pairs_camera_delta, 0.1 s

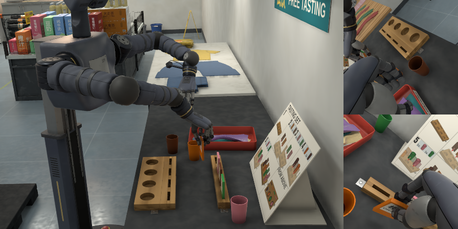R 120 108 1615, 4 94 35, 100 -3 -4, 3, tips 15 36 125, 24 53 126, 7 56 126, -10 43 56, -22 41 51. L 54 -37 1847, 4 94 35, 26 -34 90, 34, tips 15 -22 124, 21 -71 125, 4 -71 125, -12 -72 122, -28 -73 109. Base. Camera 785, -4 -94 -35

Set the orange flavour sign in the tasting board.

R: position x=-34 y=+9 z=-18 rotation rx=+0.0 ry=-0.1 rz=+0.2 grip=-3 thumb thumb_x=+4 thumb_y=+19 thumb_z=-6 index index_x=-3 index_y=-12 index_z=-5 middle middle_x=-1 middle_y=-8 middle_z=-4 ring ring_x=+0 ring_y=+0 ring_z=+0 little little_x=+1 little_y=-1 little_z=+1 | L: position x=+0 y=+0 z=+0 grip=+1 thumb thumb_x=+0 thumb_y=+0 thumb_z=+0 index index_x=+0 index_y=+0 index_z=+0 middle middle_x=+0 middle_y=+0 middle_z=+0 ring ring_x=+0 ring_y=+0 ring_z=+0 little little_x=+0 little_y=+0 little_z=+0 | base forward=+0 left=+0 turn_left=+0.0
